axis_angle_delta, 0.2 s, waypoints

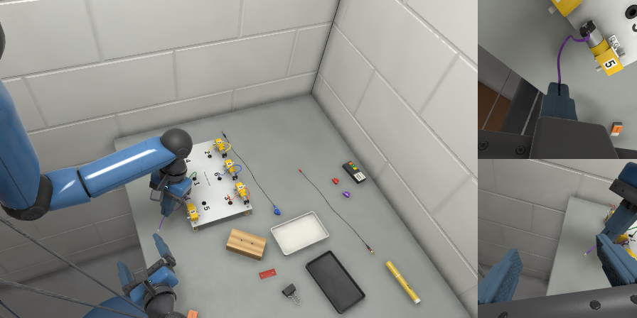R 223 103 121, -9 95 -31, 90 21 37, 94. L 317 217 87, -21 -17 -96, 63 -78 0, 1. Base. Camera 238 -298 983, 29 54 -79, 92 -38 8

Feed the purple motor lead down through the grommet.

right position: 0.0 0.0 0.0
left position: 1.0 0.0 2.8; rotation: 0.51 -0.60 0.62 9.7; gripper: 0.0
base: 0.0 0.0 0.0
